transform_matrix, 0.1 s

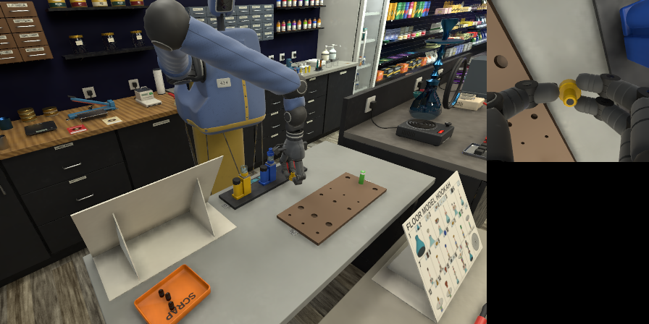R 652 5 66, 0 0 -100, -98 20 0, 17, tips 0 -21 158, 15 19 160, -15 18 160. Base. Camera 1379 -538 640, -80 37 -48, 44 89 -5
matrix: -0.195 -0.981 -0.002 0.652 -0.981 0.195 0.001 0.005 0.000 0.002 -1.000 0.066; gripper: 0.017; thumb: 0.000 -0.021 0.158; index: 0.015 0.019 0.160; middle: -0.015 0.018 0.160
base: 0.000 0.000 0.000

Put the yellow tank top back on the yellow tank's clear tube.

matrix: 0.204 -0.979 -0.003 0.652 -0.979 -0.204 0.001 0.005 -0.001 0.003 -1.000 0.116; gripper: 0.003; thumb: 0.000 -0.017 0.157; index: 0.015 0.015 0.159; middle: -0.015 0.015 0.159
